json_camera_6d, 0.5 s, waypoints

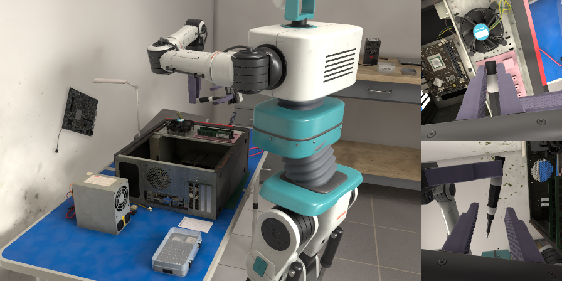R 19 -169 1551, -49 32 -81, 21 95 25, 42. L -60 -153 1542, -2 93 38, 49 -32 81, 16. Base. Camera 739, 1 -93 -38
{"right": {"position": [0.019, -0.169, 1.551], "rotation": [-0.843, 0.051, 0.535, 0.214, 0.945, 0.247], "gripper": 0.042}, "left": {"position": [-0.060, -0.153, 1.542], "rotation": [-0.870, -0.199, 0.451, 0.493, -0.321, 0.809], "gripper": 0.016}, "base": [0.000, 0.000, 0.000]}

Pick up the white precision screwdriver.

{"right": {"position": [-0.005, -0.155, 1.515], "rotation": [-0.844, 0.049, 0.534, 0.212, 0.945, 0.248], "gripper": 0.042}, "left": {"position": [-0.061, -0.154, 1.542], "rotation": [-0.871, -0.193, 0.452, 0.492, -0.322, 0.809], "gripper": 0.000}, "base": [0.000, 0.000, 0.000]}
